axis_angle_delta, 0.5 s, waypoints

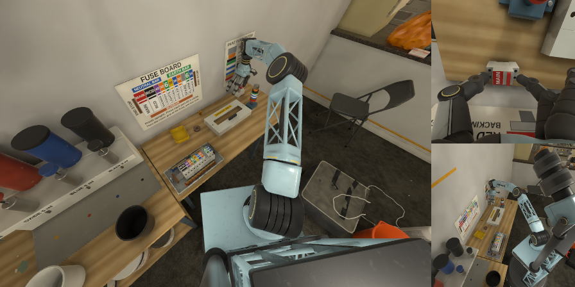R 950 -143 76, -2 3 -100, -60 80 3, 57, tips 0 -41 176, 30 125 157, 0 39 178, -30 124 157. Camera 10 193 757, 55 -8 -83, -15 -99 0

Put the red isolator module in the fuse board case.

position: 0.0 0.0 -0.3; rotation: -0.05 -0.13 0.99 0.5; gripper: 3.9; thumb: 0.0 1.0 0.0; index: 0.0 0.0 0.0; middle: 0.0 -0.9 0.0; ring: 0.0 -0.1 0.1
